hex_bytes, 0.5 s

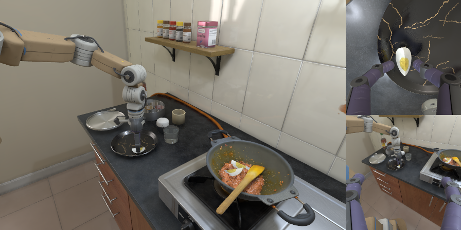R -253 128 165, 29 35 89, 93 13 -35, 126, tips 0 -74 146, 0 74 147. L -140 521 705, 0 100 0, -13 0 99, 31, tips 0 24 146, 0 -23 147. Camera 557, 0 47 88, 100 -1 0

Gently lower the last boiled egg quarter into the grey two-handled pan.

80080080080080080000080080080080080080080580A8358038067D2C1A800800800800800800
